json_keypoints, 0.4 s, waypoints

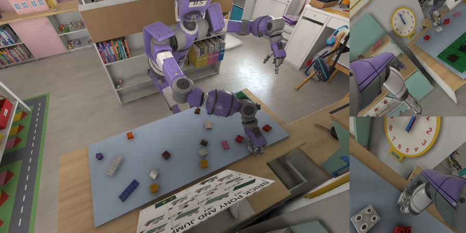R 720 -150 28, 0 1 -100, 98 -21 0, 29, tips 15 24 125, 24 68 126, 6 68 126, -10 40 66. L 500 311 162, 0 0 -100, -90 43 0, 71, tips 15 12 123, 15 -104 124, 6 -44 74, -10 -41 66. Base. Camera 789 -665 753, -51 38 -77, 65 76 -5
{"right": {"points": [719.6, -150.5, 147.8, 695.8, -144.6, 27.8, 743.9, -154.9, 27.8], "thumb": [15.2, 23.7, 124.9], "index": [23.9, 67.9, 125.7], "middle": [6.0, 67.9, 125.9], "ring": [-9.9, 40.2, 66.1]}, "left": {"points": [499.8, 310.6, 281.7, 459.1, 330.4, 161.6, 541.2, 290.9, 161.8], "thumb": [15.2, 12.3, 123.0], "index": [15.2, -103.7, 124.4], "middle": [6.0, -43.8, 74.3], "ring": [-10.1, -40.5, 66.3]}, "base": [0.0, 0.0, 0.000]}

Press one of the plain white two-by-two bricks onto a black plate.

{"right": {"points": [719.6, -150.8, 147.9, 704.6, -146.7, 27.9, 735.1, -153.3, 27.9], "thumb": [17.7, 52.4, 115.1], "index": [21.9, 54.3, 121.8], "middle": [6.0, 54.3, 120.0], "ring": [-9.9, 40.2, 63.6]}, "left": {"points": [500.0, 310.7, 281.9, 459.2, 330.4, 161.8, 541.4, 290.9, 162.0], "thumb": [15.0, 12.0, 123.1], "index": [15.1, -105.7, 124.2], "middle": [6.0, -43.8, 74.2], "ring": [-10.1, -40.6, 66.2]}}
